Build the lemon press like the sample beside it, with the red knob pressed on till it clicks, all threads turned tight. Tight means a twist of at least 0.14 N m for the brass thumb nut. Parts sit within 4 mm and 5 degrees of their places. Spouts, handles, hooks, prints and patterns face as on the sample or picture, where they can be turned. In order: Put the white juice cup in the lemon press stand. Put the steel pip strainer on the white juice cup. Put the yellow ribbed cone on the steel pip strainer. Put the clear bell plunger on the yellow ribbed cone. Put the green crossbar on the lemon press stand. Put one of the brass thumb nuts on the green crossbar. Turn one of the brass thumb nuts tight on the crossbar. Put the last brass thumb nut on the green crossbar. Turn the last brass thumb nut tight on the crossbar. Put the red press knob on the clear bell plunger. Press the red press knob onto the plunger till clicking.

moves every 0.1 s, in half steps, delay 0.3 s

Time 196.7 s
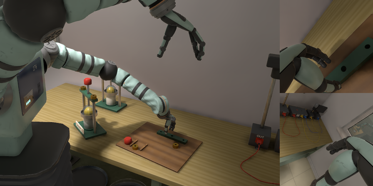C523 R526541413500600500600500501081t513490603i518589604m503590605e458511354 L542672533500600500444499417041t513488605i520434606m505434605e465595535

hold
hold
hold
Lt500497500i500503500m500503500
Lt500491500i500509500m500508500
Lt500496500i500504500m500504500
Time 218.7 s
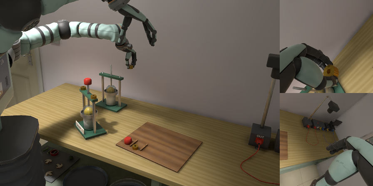C523 R498541446500600500598500518081t513490603i518589604m503590605e441511376 L488596569500600500450500413021t513477604i520444605m505444605e403554574

L441502580500474500500
L441506580501474502500
L442510579503474501500
L444512578502474499500
L443516576500474500500t502490497
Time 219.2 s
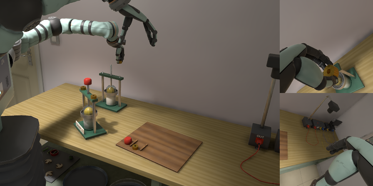C523 R498541446500600500598500518081t513490603i518589604m503590605e441511376 L472596592500600499473499404021t513477604i520444605m505444605e390552580

L443522576501474502500
L443526576501474502500
L447536570502472499500
L453544560502472499500
L469544539500478500500
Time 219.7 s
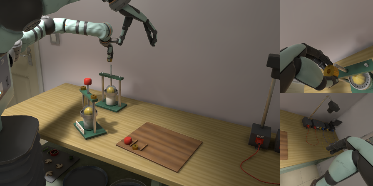C523 R498541446500600500598500518081t513490603i518589604m503590605e441512376 L457603614499600500498500400021t514477604i520444605m505444605e381553582

L484538517500484500500
L493520504503492501500
hold
hold
hold
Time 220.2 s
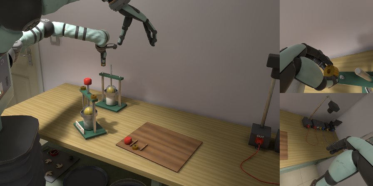C523 R498541446500600500598500518081t513490603i518589604m503590605e441512376 L448614626500600499519499402021t514477604i520444605m505444605e381557583

hold
hold
L496518500
L492538502
L494538501
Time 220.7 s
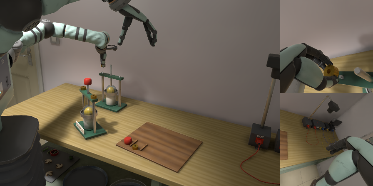C523 R498541446500600500598500518081t513490603i518589604m503590605e441511376 L448614626500600500519500402021t514477604i520444605m505444605e381557583

L496528497
L496514497
Lt500490498m500504499
L498496496
hold
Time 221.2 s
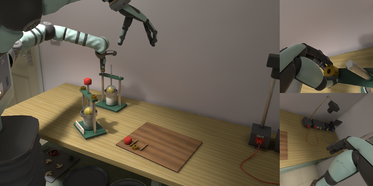C523 R498541446500600500598500518081t513490603i518589604m503590605e441512376 L447623627499600500519500402021t514478604i520445605m505444605e381560583

L499496498500502500500
L498496496499512498500
L498496496499528498500
L499498498500560500500
L498498496500592500500e444474505
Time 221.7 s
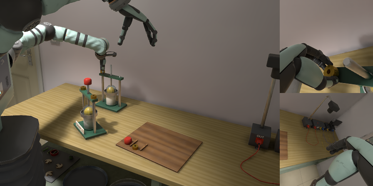C523 R498541446500600500598500518081t513490603i518589604m503590605e441511376 L447624627500600500517500401021t513478604i520445605m505444605e380560583

L496498497499606498500
L498500496497606499500
L498498496500598500500
L498498496501588497500
L499498498499584498500
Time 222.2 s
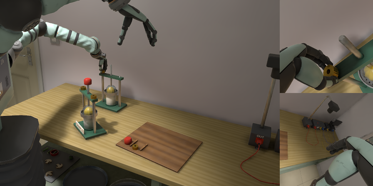C523 R498541446500600500598500518081t513490603i518589604m503590605e441511376 L447624626499600499447499415021t513477604i520445605m505444605e367554584

L500498500500588500500
L499498498499584498500
L499498498498550496500
L499498498499518498500
hold
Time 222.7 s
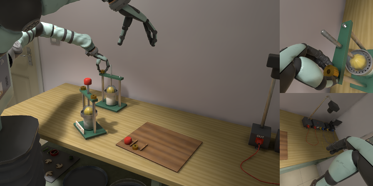C523 R498541446500600500598500518081t513490603i518589604m503590605e441512376 L447624627499600500401499484021t513478605i520445605m505444605e368561585

hold
L499496498500498500500t500492498i499504499m500503499
L499496498500494500500t500498500i500501500m500501500
L499496498500486500500t500501500i500499500m500499500
L499496498500472500500t500501500i500498500m500498500
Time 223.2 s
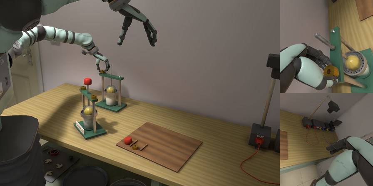C523 R498541446500600500598500518081t513490603i518589604m503590605e441512376 L447624627500600500400500499021t514478605i520445605m505444605e368562585

L497496499500448500500t500501500i500498500m500498500
L496494497500428500500t500502500i500497500m500497500
L497494495500420500500t500503500i500497500m500497500
L499494494500418500500
L501494497500416500500t500501500i500498500m500498500
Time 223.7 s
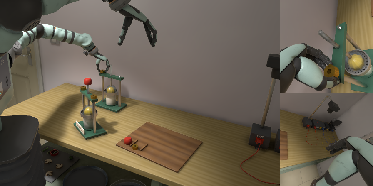C523 R498541446500600500598500518081t513490603i518589604m503590605e441512376 L447624627499600499405499468025t513480605i520442606m505442605e365556584

L500496500502406499500
L498496501503396501500
L498496501503390501500t499500500
L499496498501388502500
L498496496501390502500
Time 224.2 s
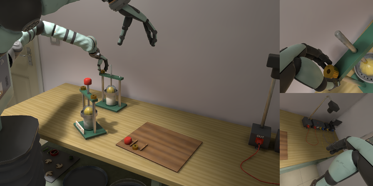C523 R498541446500600500598500518081t513490603i518589604m503590605e441512376 L447624627500600499460499409031t513483605i520439606m505439605e371556584

L498496496501394502500
L497496495501428502500
L496496493501470502500
L495496496
hold
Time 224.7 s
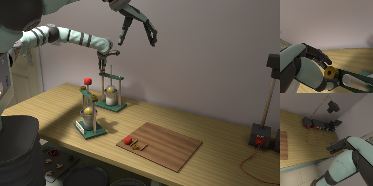C523 R498541446500600500598500518081t513490603i518589604m503590605e441511376 L447623627501600500554499416031t513483605i520439606m505439605e392563580

Lt500497500i500502500m500502500
L498498496498502501500t500494500i500506500m500505500
L498498496498506501500t500494500
L496498497500516500500t500498500i500501500m501500500
L496498497500528500500t500495498i500501499m500500499
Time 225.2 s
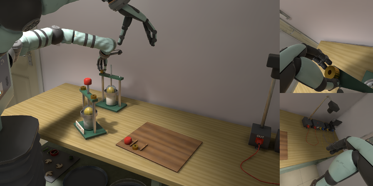C523 R498541446500600500598500518081t513490603i518589604m503590605e441511376 L447623627500600500560500420030t513482605i520439606m505439605e393564580

L495498498499556498500t501491498i499503499m500502499
L496498500499586498500t501489497i499504499m500504499
L495498498499604498500
L496496497499608498500t500489497i500504499m500504499
L497496499499608498500i500505499
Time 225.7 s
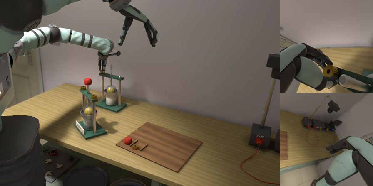C523 R498541446500600500598500518081t513490603i518589604m503590605e441511376 L447624627500600499529499404022t513478604i520444605m505443605e381561583

L496498497499610498500
L496498497499602498500
L497496499501590497500t499491498
L497496499501584497500
L498496501500588500500
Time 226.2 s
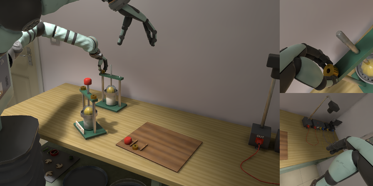C523 R498541446500600500598500518081t513490603i518589604m503590605e441511376 L446624626499600499442498419021t513476604i521443605m505443605e367556584

L500496500499588498500
L499496498500558496500
L499496498500522496500
hold
hold
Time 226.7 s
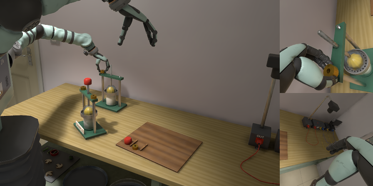C523 R498541446500600500598500518081t513490603i518589604m503590605e441512376 L447624627499600500400499494021t513477604i521444605m505443605e368563585

L498496496500498500500t501492498i499504499
L498496496500494500500t500497500i500502500m500501500
L499496498500486500500t500501500i500499500m500499500
L498494496500474500500t500501500
L496494497501448502500t500501500i500498500m500498500
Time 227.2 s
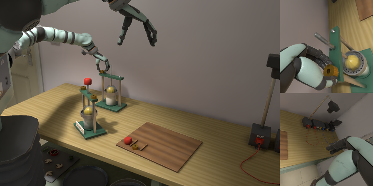C523 R498541446500600500598500518081t513490603i518589604m503590605e441512376 L447624627500600500400500499021t513477604i521444605m505443605e368563585

L498496496499428503500t500502500i500497500m500497500
L497496495500420500500t500503500i500497500
L500496496499414498500m500499500
L499494498500410500500
L500494500502404499500
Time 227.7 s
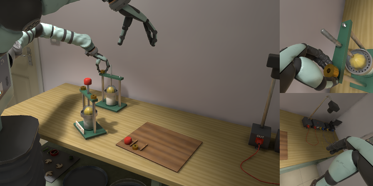C523 R498541446500600500598500518081t513490603i518589604m503590605e441512376 L446624626498600499411498455027t512480605i521441606m505440605e365555584

L498496501503396501500i499500500
L500496500501390502500m500499500
L499496498501388502500
L498496496501390502500e593528484
L497496495502396504500
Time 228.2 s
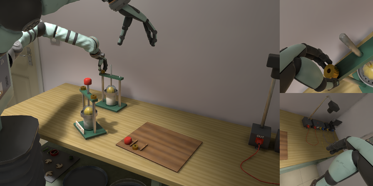C523 R498541446500600500598500518081t513490603i518589604m503590605e441512376 L446624627500600498481498402030t512482604i520439606m505440605e375559584

L497496495502432504500
hold
L495496496
hold
hold
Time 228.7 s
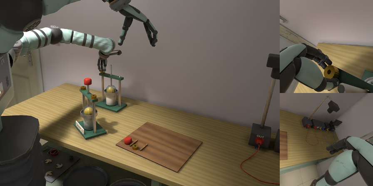C523 R498541446500600500598500518081t513490603i518589604m503590605e441511376 L447624627500600500559500419030t512482605i520439606m505439605e392564580

hold
L501496497t501495500i500506500m500505500
L502496499500502500500
L499498498500514500500t500495500m500505500
L496498497500532500500t500498500i500501500m500500499
